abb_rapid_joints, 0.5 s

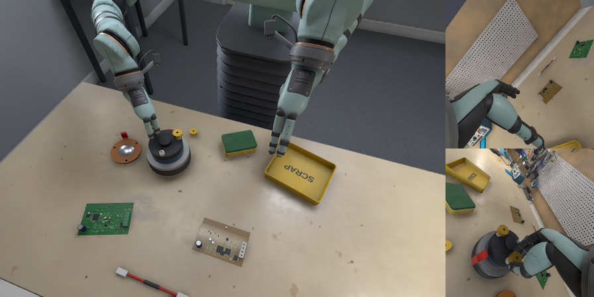R joints 43 51 -35 102 81 -73 21, 528 -185 867, 0 0 -100, 73 68 0, 17, tips 13 25 104, 18 55 106, 3 54 104. L joints 53 -9 6 107 43 -145 62, 548 120 1011, 0 0 -100, -100 0 0, 81, tips 13 10 103, 18 -89 104, 3 -90 105. Torso joints 242. Base. Camera 851 103 1353, -54 -17 -82, -32 95 2
T_ROB_R: MoveAbsJ [42.5,50.7,-34.8,101.5,81.2,-73.3,21.1], vmax, fine, tool0;
T_ROB_R: g_MoveTo 16.8;
T_ROB_R: Set_thumb [12.7,25.0,104.3];
T_ROB_R: Set_index [18.1,55.1,105.5];
T_ROB_R: Set_middle [3.2,53.8,104.4];
T_ROB_L: MoveAbsJ [52.8,-8.7,6.2,106.5,42.8,-145.5,61.5], vmax, fine, tool0;
T_ROB_L: g_MoveTo 80.6;
T_ROB_L: Set_thumb [12.7,10.3,103.3];
T_ROB_L: Set_index [17.8,-89.0,104.3];
T_ROB_L: Set_middle [3.4,-89.5,105.2];
Set_torso [241.8];
Set_base [0.0,0.0,0.0];

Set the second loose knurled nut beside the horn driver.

T_ROB_R: MoveAbsJ [43.5,51.4,-34.5,101.0,85.1,-73.6,17.7], vmax, fine, tool0;
T_ROB_R: g_MoveTo 2.1;
T_ROB_R: Set_thumb [14.9,44.1,97.4];
T_ROB_R: Set_index [17.1,40.2,100.7];
T_ROB_R: Set_middle [3.4,48.4,102.8];
Set_base [0.1,0.0,0.0];
